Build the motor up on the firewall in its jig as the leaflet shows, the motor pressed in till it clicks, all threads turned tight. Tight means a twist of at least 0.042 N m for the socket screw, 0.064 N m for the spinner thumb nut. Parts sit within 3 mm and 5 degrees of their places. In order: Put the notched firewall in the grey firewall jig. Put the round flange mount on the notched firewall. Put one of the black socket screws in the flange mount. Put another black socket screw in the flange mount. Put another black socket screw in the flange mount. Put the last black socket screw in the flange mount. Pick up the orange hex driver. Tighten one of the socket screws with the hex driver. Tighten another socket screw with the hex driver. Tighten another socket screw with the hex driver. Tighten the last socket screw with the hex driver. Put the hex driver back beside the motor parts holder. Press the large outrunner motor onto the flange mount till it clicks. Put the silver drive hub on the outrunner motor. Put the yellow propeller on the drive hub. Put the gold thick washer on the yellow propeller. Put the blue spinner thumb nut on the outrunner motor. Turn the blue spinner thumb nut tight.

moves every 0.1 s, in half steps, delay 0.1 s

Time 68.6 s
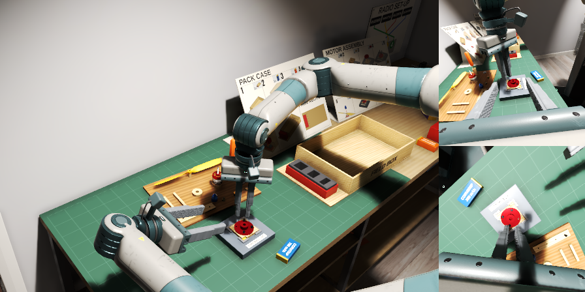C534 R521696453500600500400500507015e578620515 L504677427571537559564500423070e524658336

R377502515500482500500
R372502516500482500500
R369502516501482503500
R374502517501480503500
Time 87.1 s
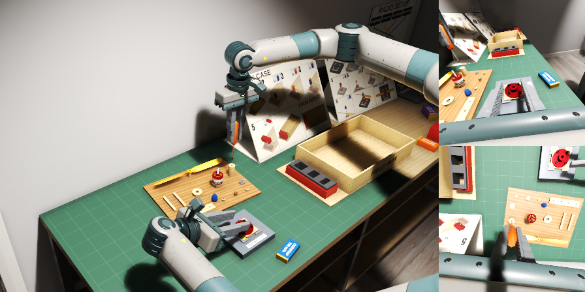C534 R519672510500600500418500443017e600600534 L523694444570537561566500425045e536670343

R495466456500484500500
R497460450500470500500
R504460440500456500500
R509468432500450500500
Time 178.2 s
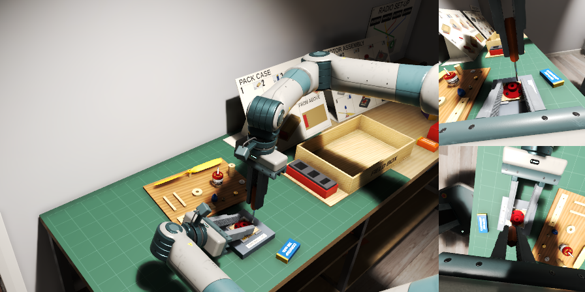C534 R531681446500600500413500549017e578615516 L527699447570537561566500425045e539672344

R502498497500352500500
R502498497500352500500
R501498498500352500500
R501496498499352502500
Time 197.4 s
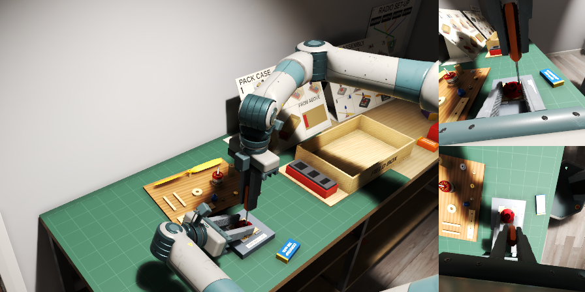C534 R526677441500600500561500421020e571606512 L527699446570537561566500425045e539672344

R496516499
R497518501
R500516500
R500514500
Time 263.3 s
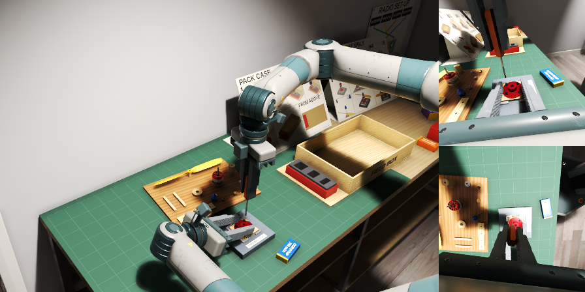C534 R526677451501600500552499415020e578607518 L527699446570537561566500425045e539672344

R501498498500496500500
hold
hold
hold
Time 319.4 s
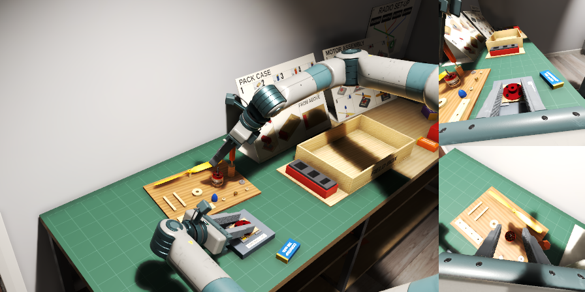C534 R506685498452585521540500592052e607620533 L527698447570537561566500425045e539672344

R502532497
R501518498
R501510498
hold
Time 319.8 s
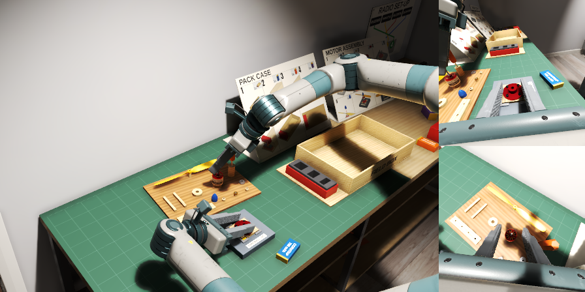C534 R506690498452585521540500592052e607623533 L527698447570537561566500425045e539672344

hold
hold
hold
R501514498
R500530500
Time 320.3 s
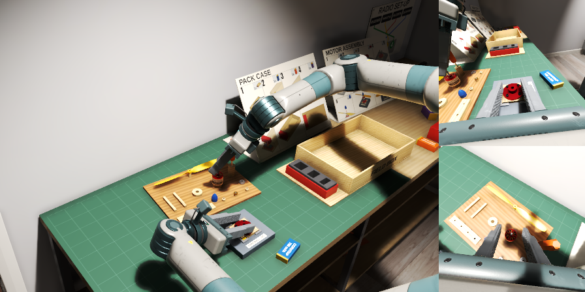C534 R506690498452585521540500592052e607623533 L527698447570537561566500425045e539672344

R498540499
R498536499
R501528498
R501522498
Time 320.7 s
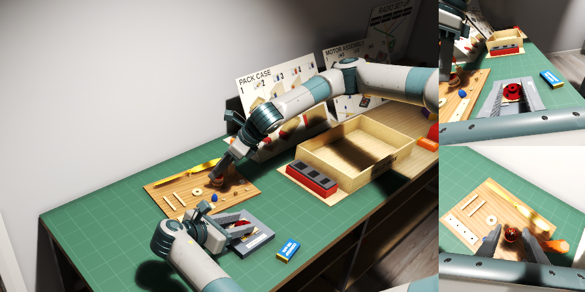C534 R505697498452585521540500592052e607626532 L527698447570537561566500425045e539672344

R501514498
R501508498
hold
hold
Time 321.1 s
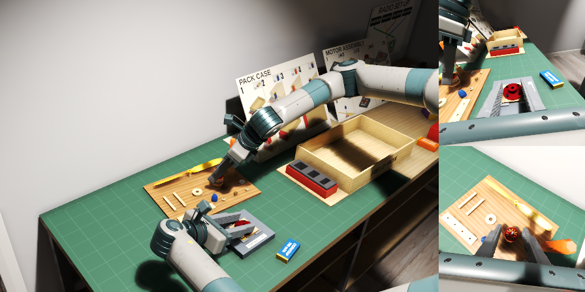C534 R505699498452585521540500592052e607627531 L527698447570537561566500425045e539672344

R502500497
R502498497500500500460
R502498497500500500460
R501498498500500500460
hold
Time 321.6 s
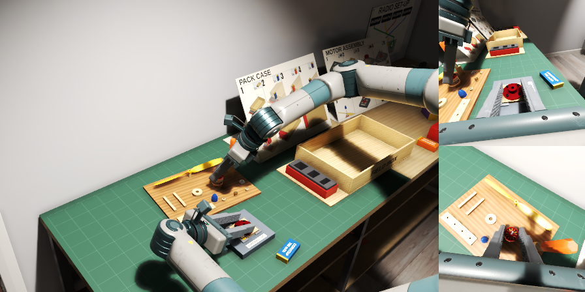C534 R505699498452585520540500592034e607627531 L527698447570537561566500425045e539672344

R501496498
R501492498
R501484498
R501476498
R501464498
R501454498
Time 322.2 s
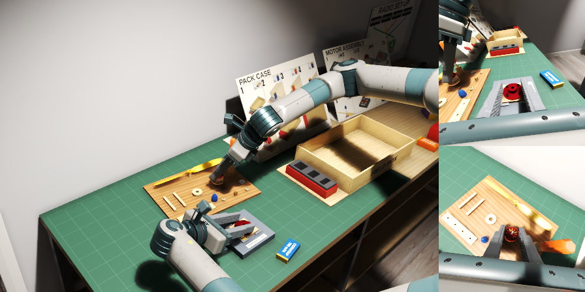C534 R505697498452585520540500592034e608626532 L527698447570537561566500425045e539672344

R499452497e494476506
Re493480503
R502480497
hold
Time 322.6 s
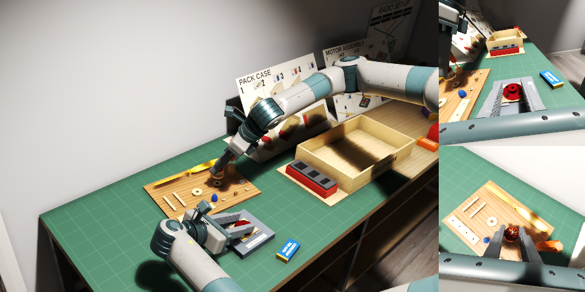C534 R505691498452585520540500592034e607623532 L527698447570537561566500425045e539672344

hold
hold
R504480491502504501500
R510462481502508501500
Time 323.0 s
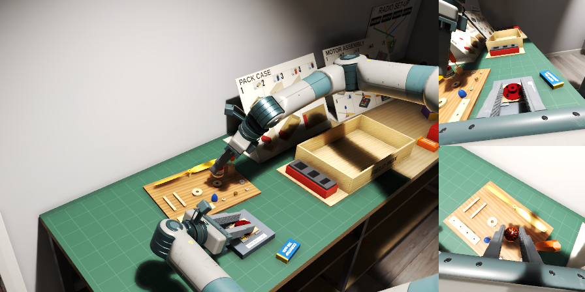C534 R506691498452585521540500592034e607623533 L527698447570537561566500425045e539672344

R519442457502512501500
R531432434502514501500
R542434411500514500500
R551444394500514500500
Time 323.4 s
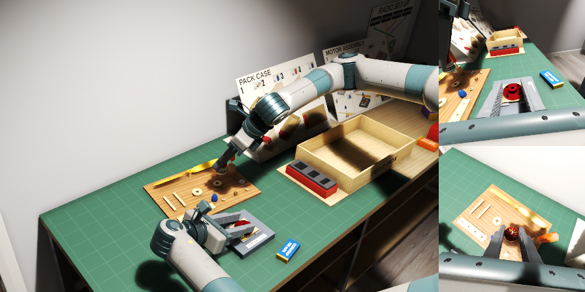C534 R509682490453585524546500589034e603622531 L527698447570537561566500425045e539672344

R557458384501516498500e430506461
R560472377503516499500
R560482374503516499500 L501500498
R561490372502514501500e404504431 L501502498
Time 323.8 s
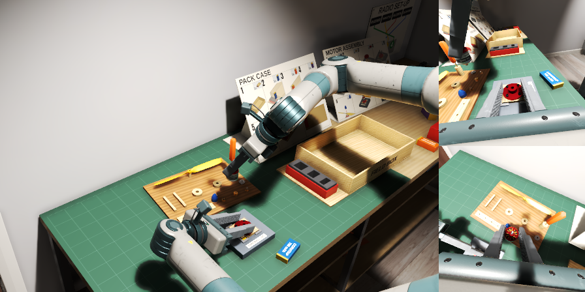C534 R517677473455585528553500585034e593623525 L527698447570537561566500425045e539672344

R562498371500514500500e394476428
R563502372500514500500e384452418 L504502498
R562510378501516498500e382448407 L502504497
R557516389501516498500e389452400 L502506497
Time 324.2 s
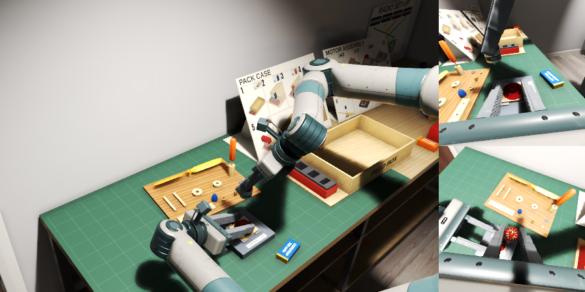C534 R527677451457584532560500580034e576619513 L527699447570537561566500425045e539673344

R547524407501516498500e407466405 L501506498
R538530429501514498500e429478419
R526530457501510498500e454484443 L503502499
R514526478e473484468
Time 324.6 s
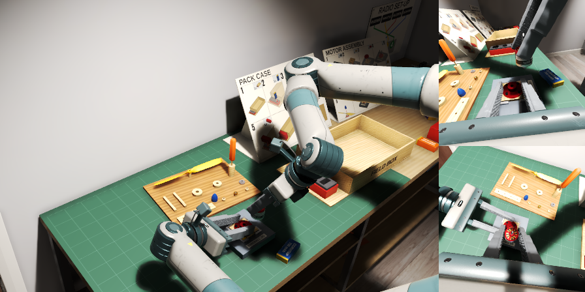C534 R532681441459584536565499576034e563615500 L527699446570537561566500425045e539672344

R508518491e486480486
R505512496e490476493
hold
hold
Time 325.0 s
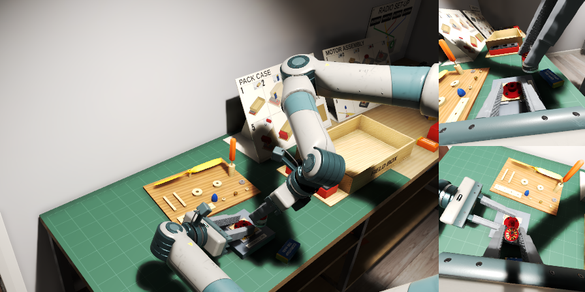C534 R533684440460584536566499575034e561612498 L527699447570537561566500425045e539672344

hold
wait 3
R500498500
R502498501
hold
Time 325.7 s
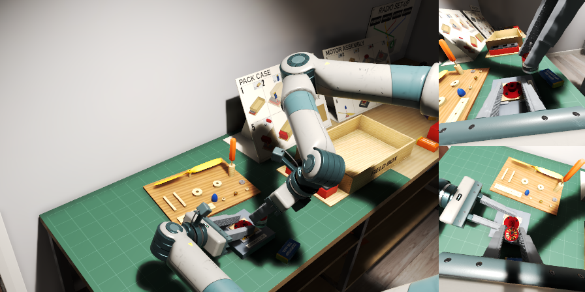C534 R533684440460584536566499575034e561612498 L527699447570537561566500425045e539673344

hold
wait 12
R493498507e503488507
R483498515e502470511
R472500524e503454514
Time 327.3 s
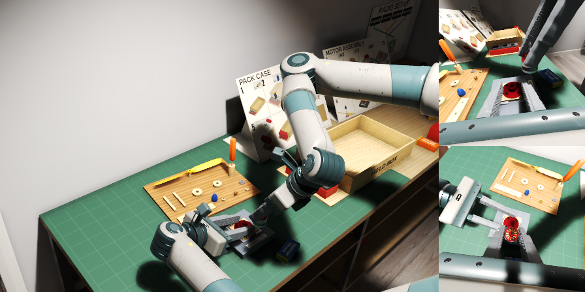C534 R532684441460584536566499575034e561610499 L527699446570537561566500425045e539673344

R466500530e508460520
R462504532e513474523
R464506529e514488522
R472512524e512496515
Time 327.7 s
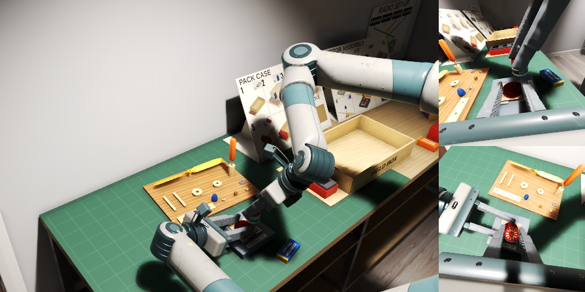C534 R527685445460584536566499575034e562605502 L527699446570537561566500425045e539672344

R482516517
R490520508
R496522502
R500520500
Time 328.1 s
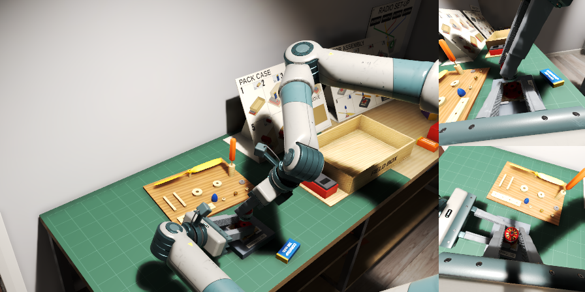C534 R524688448460584536566499575034e564606503 L527699447570537561566500425045e539672344

R501516498
R501512498
R501508498
R501508498
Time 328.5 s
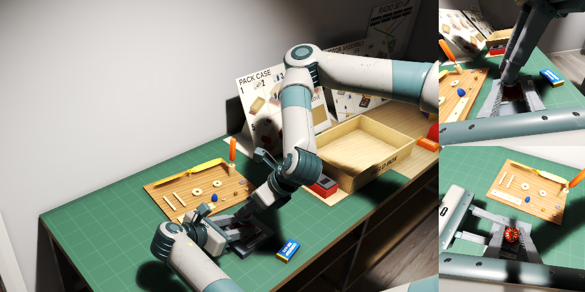C534 R523691448460584536566499575034e564608503 L527699447570537561566500425045e539672344

R503508499
R503510499
hold
hold
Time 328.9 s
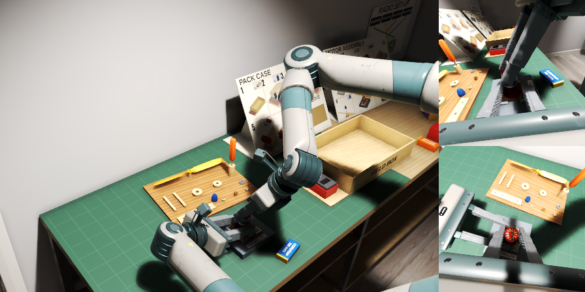C534 R524691448459584537566499575034e564608503 L527699446570537561566500425045e539672344

hold
hold
hold
R503506499
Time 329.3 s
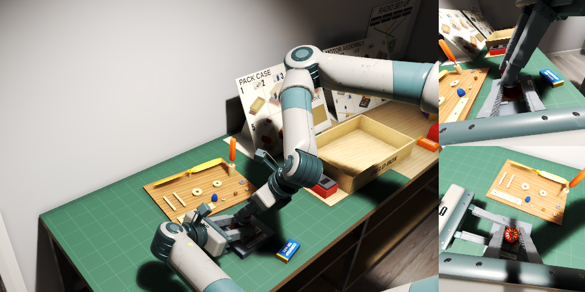C534 R524691448459584537566499575034e564608502 L527699446570537561566500425045e539672345

R503502499
R503494499
R503484499
R501468498
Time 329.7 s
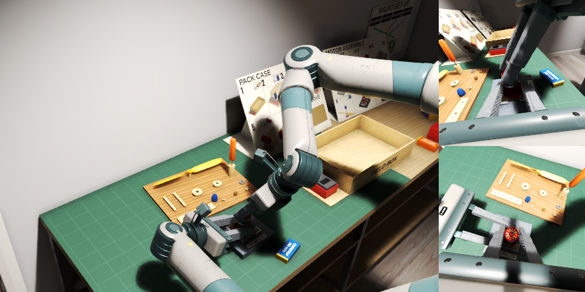C534 R524691448460584536566499575034e564608503 L527699447570537561566500425045e539672345

R504454498
R517460485e491476492
R536474471e484490480
R549486458e477504466
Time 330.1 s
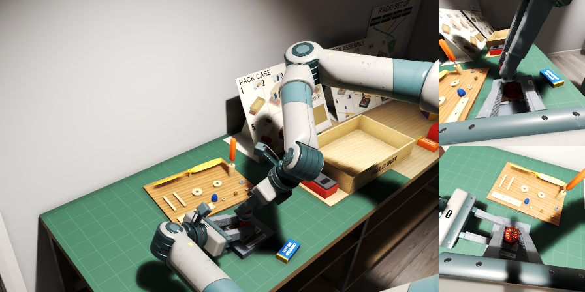C534 R525685447460584536566499575034e563605502 L527699447570537561566500425045e539673344

R554492454503500499500e473512461
R542496466
hold
hold
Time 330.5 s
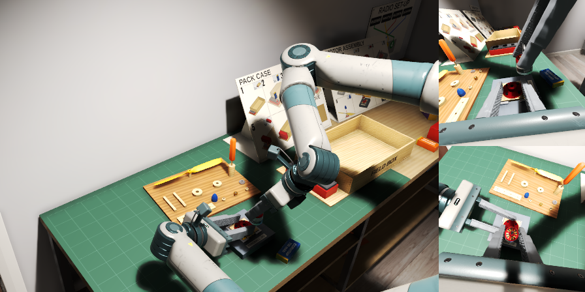C534 R532684441460584537565498576034e559606497 L527699446570537561566500425045e539673344

hold
hold
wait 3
R494498506
R484498513
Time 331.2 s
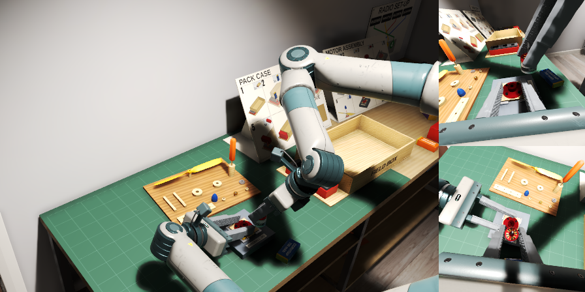C534 R532684441460584537565498576034e559607497 L527699446570537561566500425045e539673344

R473498523
R465500527
R463502531
R464506529
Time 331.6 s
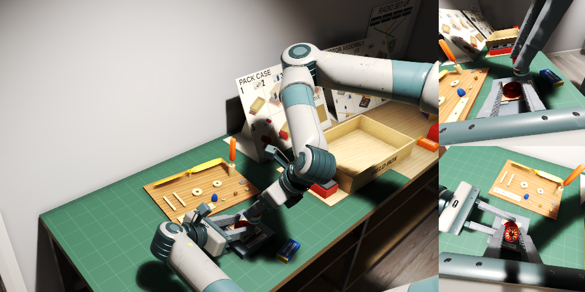C534 R528685445461584537566498575034e561605500 L527699446570537561566500425045e539673344

R473512523
R483516515
R493520507e503508502
R496522502
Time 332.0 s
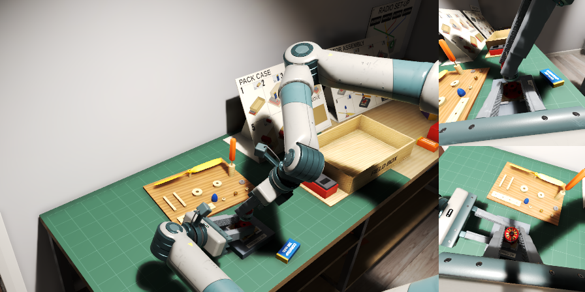C534 R524687448460584537566498575034e563606502 L527699447570537561566500425045e539673344

R500520500
R501516498
R501512498
R501510498
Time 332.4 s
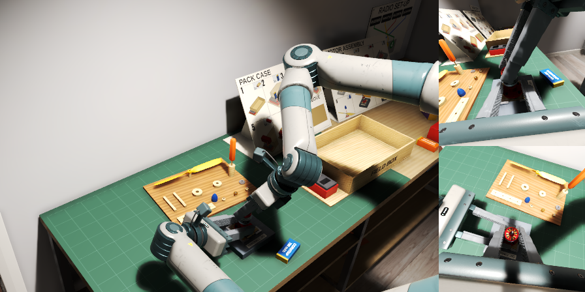C534 R524690448460584537566498575034e563608502 L527699446570537561566500425045e539673344

R501510498
R503508499
R503508499
hold
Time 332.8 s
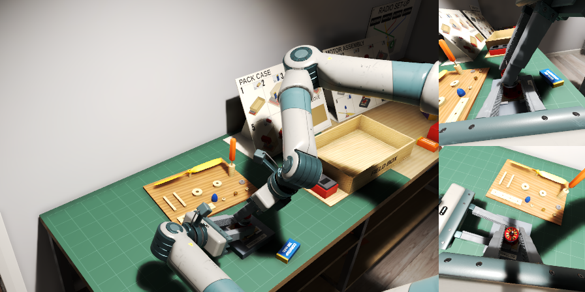C534 R524691448460584537566498575034e563608502 L527699446570537561566500425045e539673344

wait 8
R503506499
R503502499
R503494499
R503482499
R500468500
R504454498
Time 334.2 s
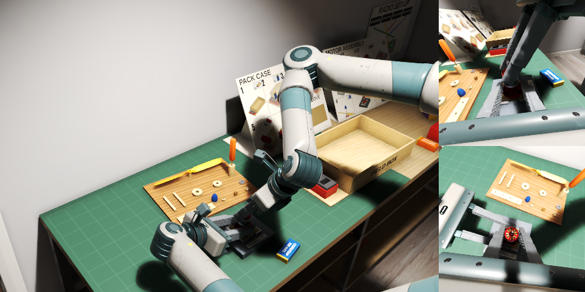C534 R524690448460584537566498576034e563607502 L527699447570537561566500425045e539673344

R519460486e493478493
R536474471e485488483
R551488459499500502500
R553494456
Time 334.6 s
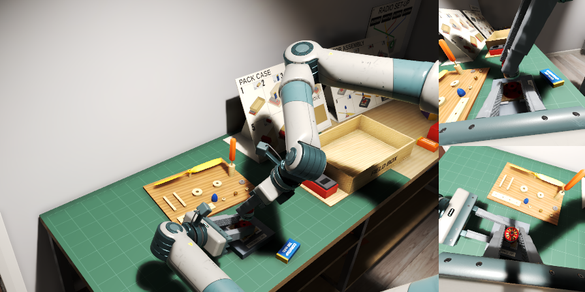C534 R527684445460584536565498576034e562605501 L527699447570537561566500425045e539673344

R542496466
hold
hold
hold
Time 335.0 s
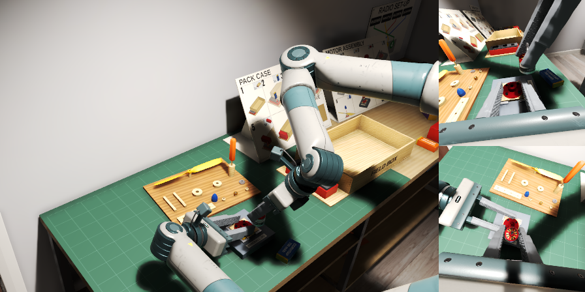C534 R532684441459584536566499576034e560607498 L527699446570537561566500425045e539673344

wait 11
R503498499
hold
hold
hold
hold
hold
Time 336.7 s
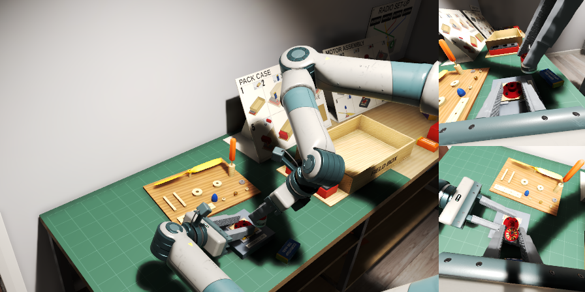C534 R532684441460584536566499576034e560607498 L527699446570537561566500425045e539673344

R494498506
R484498513
R473498523
R464500529
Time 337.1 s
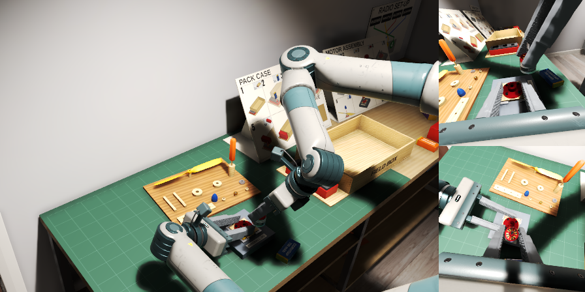C534 R531684442460584536566499575034e561606499 L527699446570537561566500425045e539673344

R463504531
R464506529502500501500e511486517
R473512523e508494513
R483516515503500499500
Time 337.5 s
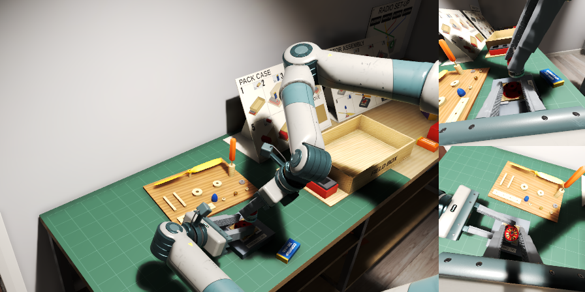C534 R525685446460584537566499575034e563605502 L527699447570537561566500425045e539673344

R493520507
R498522503
R500518500
R501516498
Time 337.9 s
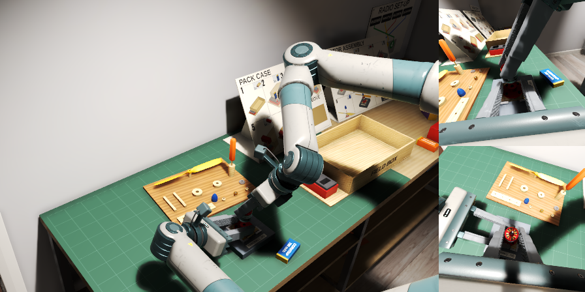C534 R524689448460584537566498575034e563607502 L527699446570537561566500425045e539673344

R501512498
R501510498
R501510498
R503508499
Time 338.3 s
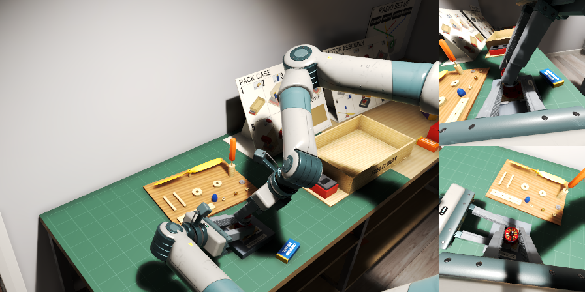C534 R524691448460584537566498575034e563608502 L527699446570537561566500425045e539673344

R503508499
hold
hold
hold
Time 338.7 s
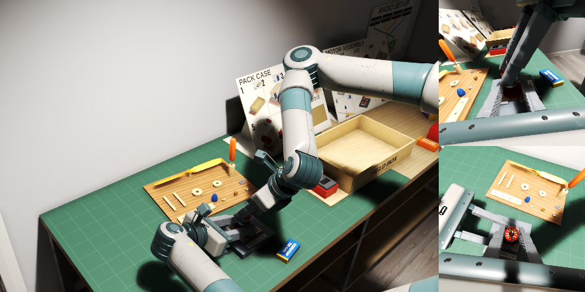C534 R524691448460583538566498575034e563608502 L527699446570537561566500425045e539673344

hold
hold
hold
hold
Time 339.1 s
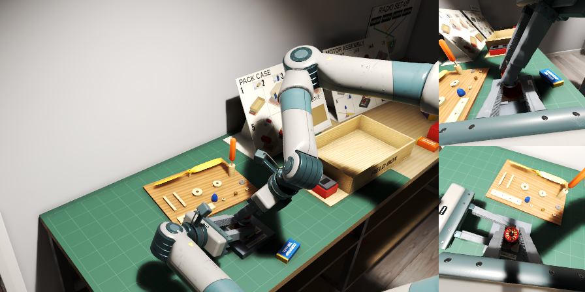C534 R524691448460583538566498575034e563608502 L527699446570537561566500425045e539673344

hold
hold
R503506499
R502502501
